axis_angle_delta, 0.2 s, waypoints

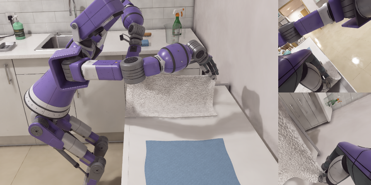R 731 -144 162, 53 -4 -84, 18 98 6, 1, tips 14 34 125, 21 50 126, 4 49 126, -13 47 122. L 338 -73 163, -1 -8 -100, 18 98 -8, 2, tips 14 -35 125, 21 -53 125, 4 -51 126, -13 -48 122. Camera 375 -1399 712, 0 89 -45, 100 -2 -3

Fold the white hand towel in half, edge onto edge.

right position: -0.7 -3.7 3.2; rotation: 0.00 0.00 -1.00 3.5; gripper: 0.0; thumb: 0.2 1.9 -0.6; index: -0.1 -0.9 -0.3; middle: 0.0 -0.6 -0.3; ring: 0.0 0.0 0.0
left position: -0.5 -1.0 3.1; rotation: 0.06 0.13 -0.99 3.5; gripper: 0.0; thumb: 0.3 -1.8 -0.6; index: -0.1 0.8 -0.3; middle: 0.1 0.5 -0.2; ring: 0.0 0.1 0.0
